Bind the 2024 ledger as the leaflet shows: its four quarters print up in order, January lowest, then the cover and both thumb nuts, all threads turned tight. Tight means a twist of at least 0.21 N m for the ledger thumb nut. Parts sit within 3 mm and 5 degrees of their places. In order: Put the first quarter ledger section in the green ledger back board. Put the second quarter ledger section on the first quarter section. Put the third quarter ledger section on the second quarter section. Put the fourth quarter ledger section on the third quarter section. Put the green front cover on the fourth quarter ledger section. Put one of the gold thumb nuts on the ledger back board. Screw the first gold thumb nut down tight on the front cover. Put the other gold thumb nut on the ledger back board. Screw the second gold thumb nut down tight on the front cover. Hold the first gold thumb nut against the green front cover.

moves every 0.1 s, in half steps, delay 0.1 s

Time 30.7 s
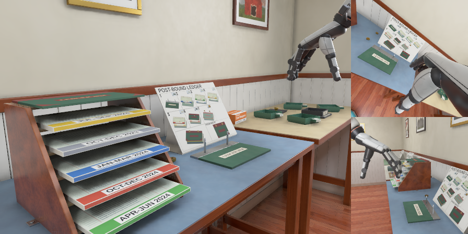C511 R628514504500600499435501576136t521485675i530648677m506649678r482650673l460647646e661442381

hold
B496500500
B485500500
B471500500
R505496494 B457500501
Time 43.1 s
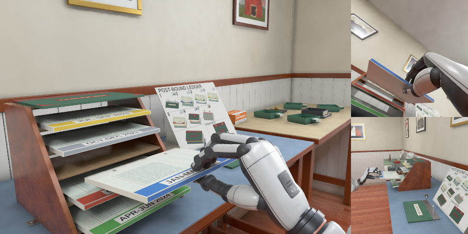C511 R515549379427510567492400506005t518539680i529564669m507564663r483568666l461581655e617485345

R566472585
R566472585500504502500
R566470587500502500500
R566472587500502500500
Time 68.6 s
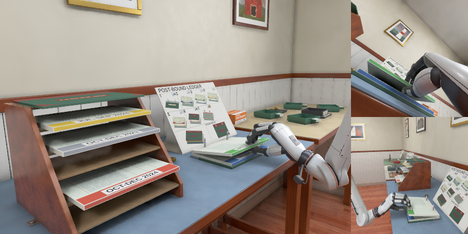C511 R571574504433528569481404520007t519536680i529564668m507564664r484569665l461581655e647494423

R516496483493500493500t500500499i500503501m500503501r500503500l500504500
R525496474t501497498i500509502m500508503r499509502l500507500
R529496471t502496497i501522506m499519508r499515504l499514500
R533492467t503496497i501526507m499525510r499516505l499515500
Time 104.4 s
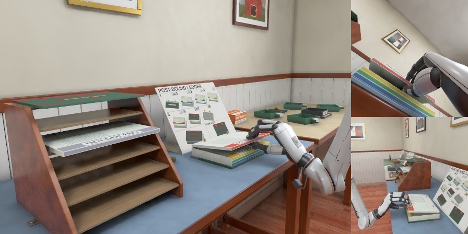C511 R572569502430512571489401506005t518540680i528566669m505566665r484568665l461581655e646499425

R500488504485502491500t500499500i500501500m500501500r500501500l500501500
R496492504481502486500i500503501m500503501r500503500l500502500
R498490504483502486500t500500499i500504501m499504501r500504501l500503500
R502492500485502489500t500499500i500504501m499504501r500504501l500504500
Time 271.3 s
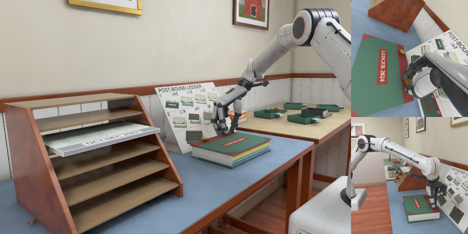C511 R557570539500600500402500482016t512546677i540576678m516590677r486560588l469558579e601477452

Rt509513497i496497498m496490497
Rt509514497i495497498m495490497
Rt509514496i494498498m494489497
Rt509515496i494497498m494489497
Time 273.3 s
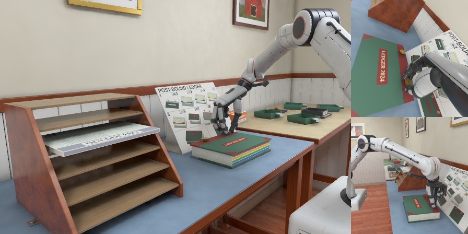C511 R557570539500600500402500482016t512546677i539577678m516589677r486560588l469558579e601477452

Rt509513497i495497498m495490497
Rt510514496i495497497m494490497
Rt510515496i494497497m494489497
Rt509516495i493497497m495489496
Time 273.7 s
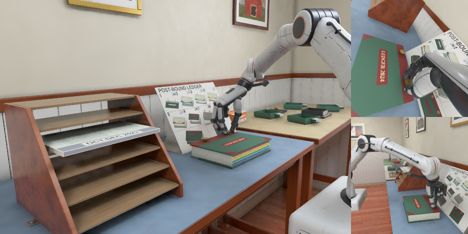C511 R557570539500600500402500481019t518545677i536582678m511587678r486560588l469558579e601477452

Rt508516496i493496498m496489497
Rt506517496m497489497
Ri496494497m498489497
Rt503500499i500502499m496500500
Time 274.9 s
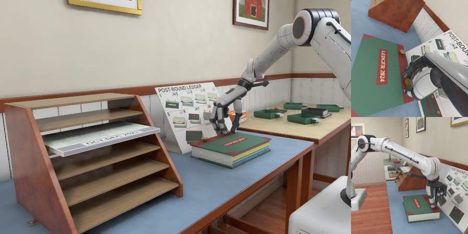C511 R557570539500600500402500481025t513541677i542581678m513593677r486560588l469558579e601477452

Rt505516497i493492498m499489498
Rt507514498i495495499m498490498
Rt508513498i496496499m497491498
Rt509514497i496497498m496491497
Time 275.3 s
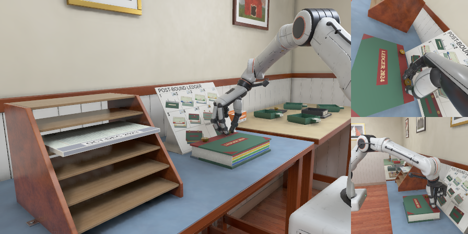C511 R557570539500600500402500482016t512546676i539578678m516589677r486560588l469558579e601477452

Rt509514496i495497498m495491497
Rt510515496i494497498m494490497
Rt510515496i494497498m494489497
Rt509516496i494496497m495489497
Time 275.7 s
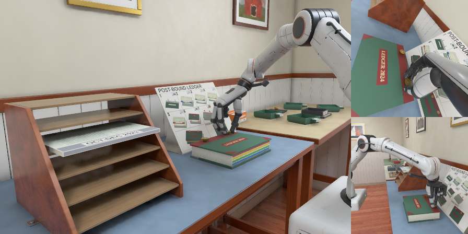C511 R557570539500600500402500482019t518545677i535582679m511587677r486560588l469558579e601477452

Rt507517495i494495497m496489497
Rt505517495i495494497m498490497
Rt503501499i498502499m497499500
Rt503497500i501504500m496502501
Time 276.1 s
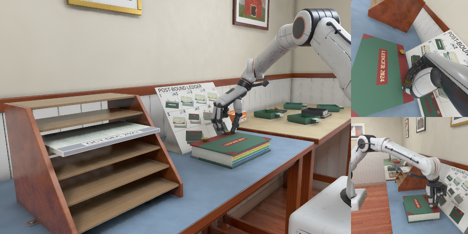C511 R557570540500600500402500481018t527546677i529587678m504582677r486560588l469558579e601477452

Ri503503500m496504501
Rt498497500i505500500m501506500
Rt490497500i509495500m507508500
Rt485498500i511490500m513508500
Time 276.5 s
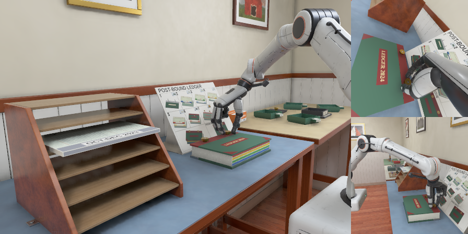C511 R557571539500600500402500482025t528542677i532590678m501587678r486560588l469558579e601477452

Rt485500500i509489500m513506500
Rt492504499i503491499m508500499
Rt499511498i496492498m503493498
Rt504516497i493492498m500489498
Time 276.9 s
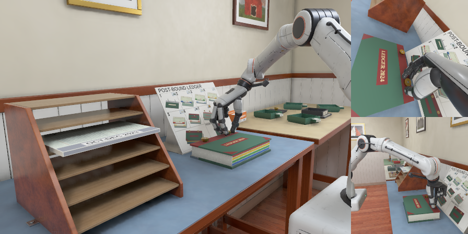C511 R557570539500600500402500481023t512542677i543579678m515594677r486560588l469558579e601477452

Rt508515498i494495499m498489498
Ri496496499
Rt509514497i496497498m496491497
Rt509514497i496497498m495491497
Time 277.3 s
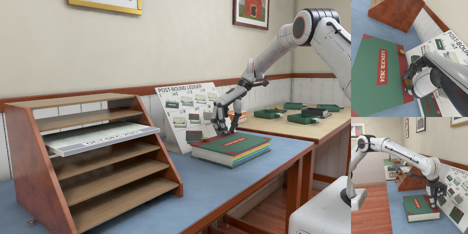C511 R557570539500600500402500482017t514545677i538578678m516589678r486560588l469558579e601477452

Rt509515496i495497498m494490497
Rt509515496i494497498m494489497
Rt509516495i493496497m495489497
Rt508516495i494495497m496489497
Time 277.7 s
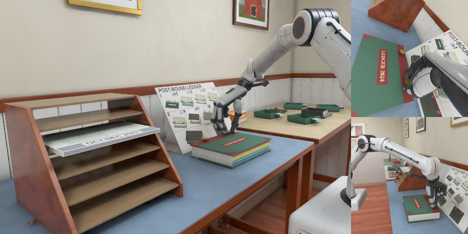C511 R557570539500600500402500482019t520545677i535583679m509586678r486560588l469558579e601477452

Rt506517495i495494497m497489497
Rt504501499i497501499m497498500
Rt503499500i500503499m496501500
Rt503497500i502504500m496504500
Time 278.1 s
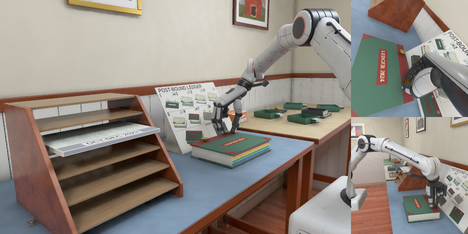C511 R557570540500600500402500481018t527546677i528588678m503582677r486560588l469558579e601477452

Rt500497500i504501500m499505500
R500498498t493496500i507497500m505507500
Rt486497500i510492500m511508500
Rt484499500i510489500m513507500
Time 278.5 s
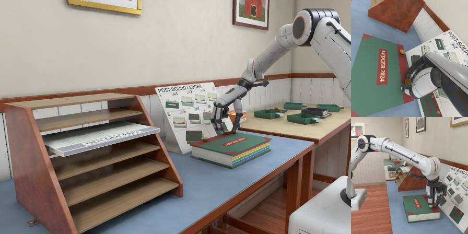C511 R557571539500600500402500482026t525541677i535589678m504589677r486560588l469558579e601477452

Rt489502500i506490500m510503500
Rt497509499i499492499m505496499
Rt503515498i494492498m501490498
Rt504517497i493492498m499489498
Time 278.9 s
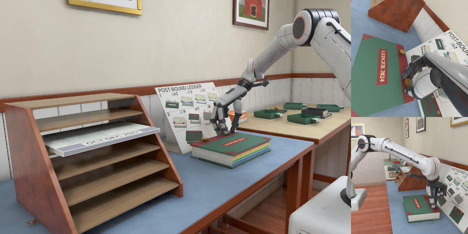C511 R557571539500600500402500481021t512543677i542578678m516592677r486560588l469558579e601477452

Rt507514498i496496499m498490498
Rt508514497i496496498m496490497
Rt509514496i496497498m495490497
Rt509514496i495498498m494490497
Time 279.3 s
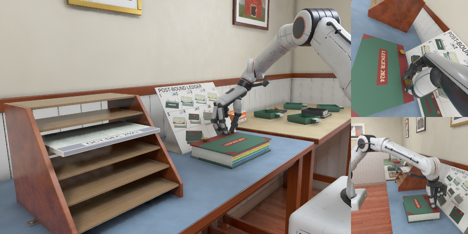C511 R557570539500600500402500482017t514545677i538578678m516589678r486560588l469558579e601477452

Rt510515496i494498498m494489497
Rt509516496i494497498m494489497
Rt508517495i494496497m495489497
Rt506517495i494495497m497489497
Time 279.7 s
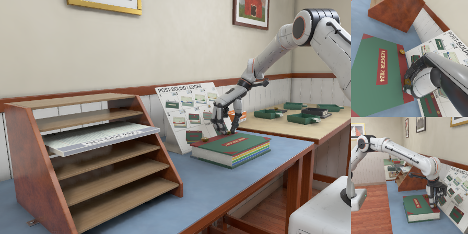C511 R557570540500600500402500481019t522545677i533584679m508586678r486560588l469558579e601477452

Rt505517495m498490497
Rt503500499i499502499m497500500
Rt503497500i502504500m496503500
Rt501496500i503503500m497505500
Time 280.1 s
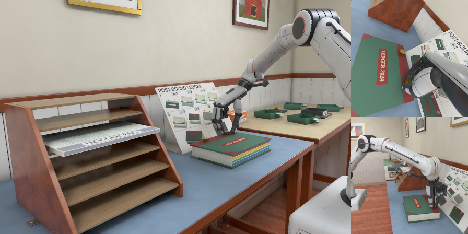C511 R557571540500600500402500481018t528546677i528588678m503581677r486560588l469558579e601477452

Rt496496500i506499500m501506500
Rt489497500i510494500m508508500
Rt484499500i511489500m513507500
Rt487501500i508489500m512505500
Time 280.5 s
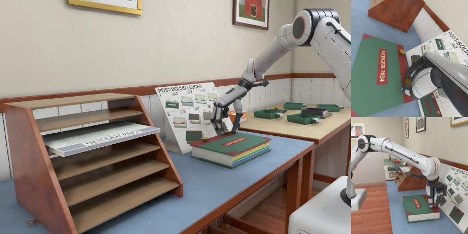C511 R557571539500600500402500482027t521541677i538587678m506590677r486560588l469558579e601477452

Rt494506499i501491499m507499499
Rt501512498i496492498m502493498
Rt504516497i493492498m500489498
Rt507514498i495496499m499490498
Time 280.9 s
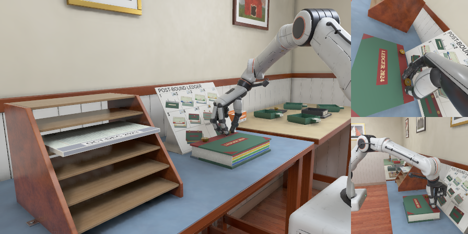C511 R557571539500600500402500481018t512545676i541577678m515591676r486560588l469558579e601477452

Rm497491498
Rt508514497i496497498m496491497
Rt509514496i495498498m495490497
Rt510514496i494498498m494490497
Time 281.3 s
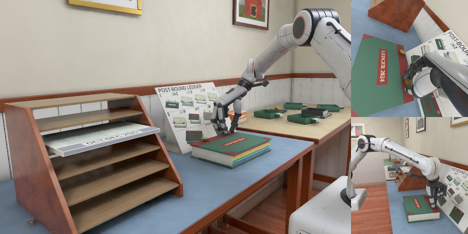C511 R557570539500600500402500482017t515545677i538579678m514589677r486560588l469558579e601477452

Rt510515496i493497498m494489497
Rt509516495i493497497m495488497
Ri494496497m496488497
Rt505517495i496494497
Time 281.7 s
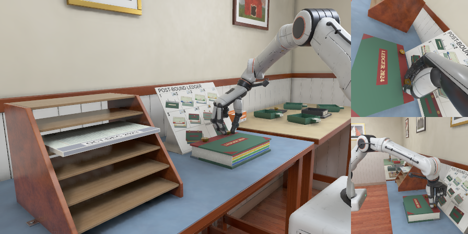C511 R557570540500600500402500482019t523545677i532585679m507585677r486560588l469558579e601477452

Rt502501500i498501500m497499501
Rt502498500i501503500m496502501
Rt502497500i502504500m496504501
Rt499497500i505501500m499505500
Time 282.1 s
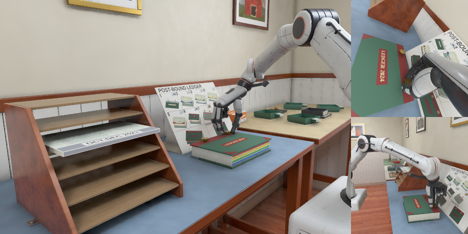C511 R557571540500600500402500481020t528545677i528589679m502583678r486560588l469558579e601477452

Rt492496500i508496500m506507500
Rt486498500i511491500m512508500
Rt484500500i509489500m513506500
Rt490503499i504491499m509502499
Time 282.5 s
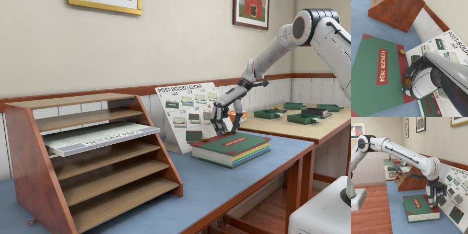C511 R557571539500600500402500482027t521541677i538587679m507591678r486560588l469558579e601477452

Rt498510498i498492498m504495498
Rt504515498i494492498m500490498
Rt505516497i494493498m499489498
Rt508513498i495496499m498491498
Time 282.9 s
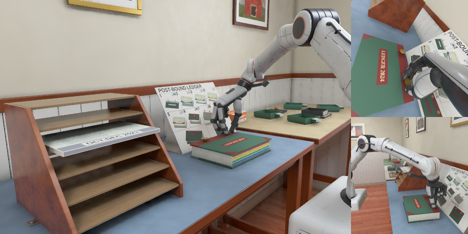C511 R557571539500600500402500482016t512546676i540577678m516590677r486560588l469558579e601477452

R500500498i496496498m497491497
Rt509514497i495497498m495491497
Rt510514496i495497498m494490497
Rt510515496i494497498m494490497
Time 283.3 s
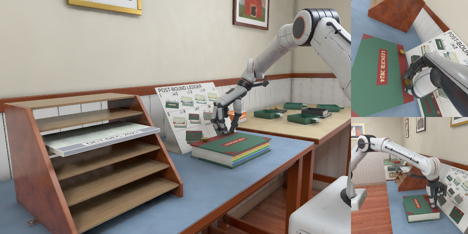C511 R557570539500600500402500482018t515545677i538580678m514588677r486560588l469558579e601477452

Rt510516496i494497498m494489497
Rt508516496i493496497m495489497
Rt507517495i494495497m497489497
Rm499490497
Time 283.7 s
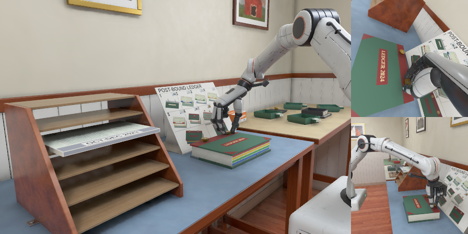C511 R557570539500600500402500482019t524545677i531586679m506584677r486560588l469558579e601477452

Rt504500499i500502499m497500500
Rt503496500i502504500m496503501
Rt500496500i504503500m497505501
Rt495496500i507499500m503507500
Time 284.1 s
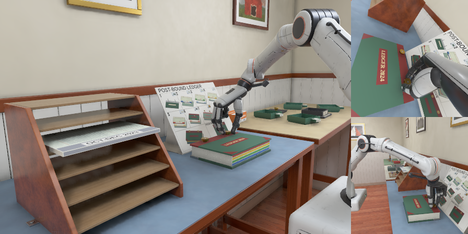C511 R557571540500600500402500481021t529544677i529590678m501583677r486560588l469558579e601477452

Rt488497500i510493500m510508500
Rt484499500i510489500m513507500
Rt487501500i506490500m511504500
Rt494506499i500492499m506497499
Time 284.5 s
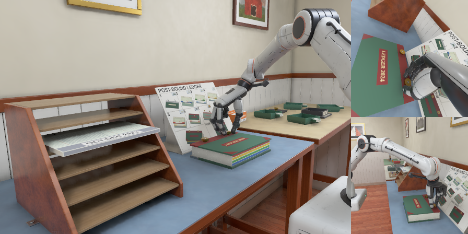C511 R557571539500600500402500482026t519541677i540585678m510592678r486560588l469558579e601477452

Rt501513498i495492498m502492498
Rt504517497i493491497m499489497
Rt507514498i495495499m498490498
Rt508513497m497491497
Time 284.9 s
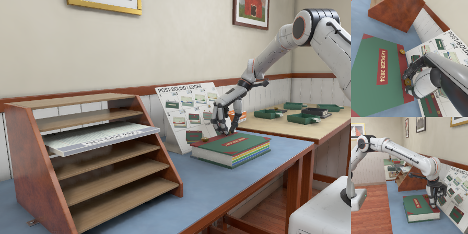C511 R557571539500600500402500482016t512546677i539578678m516589677r486560588l469558579e601477452

Rt509513497i496496498m496491497
Rt509514497i495497498m494490497
Rt510515496i494498497m494490497
Rt510515496i494497497m494489497
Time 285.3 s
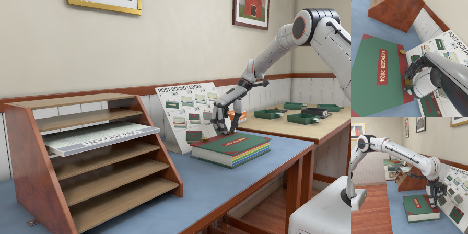C511 R557571539500600500402500481018t515545677i537580679m513588677r486560588l469558579e601477452

Rt510516496i494496498m495489497
Ri494495498m496488497
Rt507517496
Rt505501499i498502499m497499500
